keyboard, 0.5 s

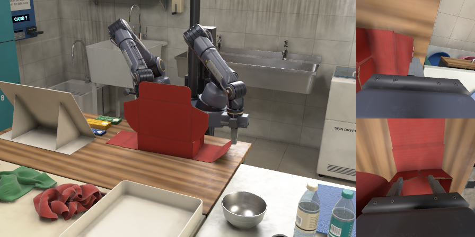R -141 664 1609, 0 100 -1, 33 1 94, 68. L 249 683 1499, 4 100 -1, 94 -5 -34, 0. Base. Camera 751, 1 36 93, 100 -2 0

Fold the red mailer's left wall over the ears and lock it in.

L> d33 f42 s12 i2 j6
